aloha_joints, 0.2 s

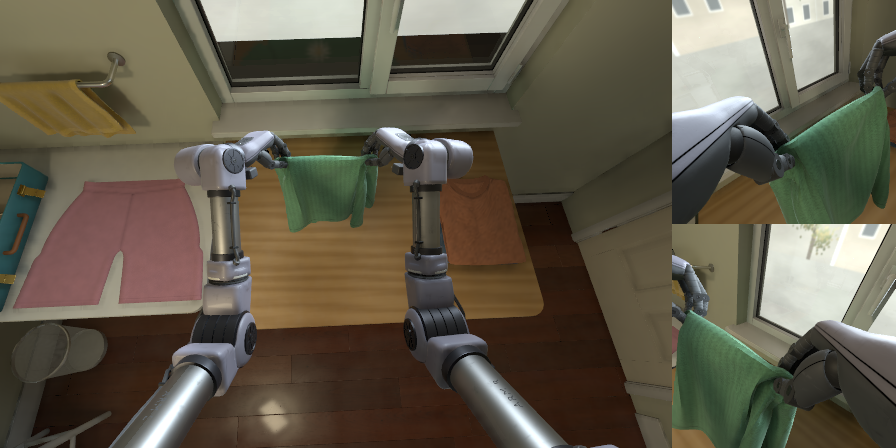R joints 27 -8 89 25 -74 -7, 628 -98 408, 4 44 -90, 94 28 18, 1, tips 16 44 122, 22 60 126, 5 60 126, -12 58 120, -29 53 109. L joints 27 -5 89 28 -74 -7, 629 113 408, 3 -44 -90, -94 29 -18, 1, tips 16 -43 123, 22 -60 126, 5 -60 126, -12 -57 120, -29 -52 109. Torso joints 791. Base. Camera 216 -2 1038, 36 -1 -93, -4 -100 0
[0.474, -0.087, 1.548, 0.491, -1.299, -0.129, 0.01, 0.016, -0.043, 0.123, 0.022, -0.060, 0.126, 0.005, -0.060, 0.126, -0.012, -0.057, 0.120, -0.029, -0.052, 0.109, 0.468, -0.133, 1.551, 0.437, -1.289, -0.119, 0.01, 0.016, 0.044, 0.122, 0.022, 0.060, 0.126, 0.005, 0.060, 0.126, -0.012, 0.058, 0.120, -0.029, 0.053, 0.109, 0.791, 0.000, 0.000, 0.000]

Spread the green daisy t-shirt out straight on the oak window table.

[0.470, -0.086, 1.541, 0.493, -1.287, -0.135, 0.00, 0.020, -0.072, 0.108, 0.020, -0.038, 0.117, 0.005, -0.047, 0.120, -0.012, -0.055, 0.120, -0.029, -0.052, 0.109, 0.464, -0.132, 1.544, 0.440, -1.278, -0.125, 0.00, 0.019, 0.069, 0.108, 0.020, 0.038, 0.117, 0.005, 0.050, 0.121, -0.012, 0.057, 0.120, -0.029, 0.053, 0.109, 0.795, 0.000, 0.000, 0.000]
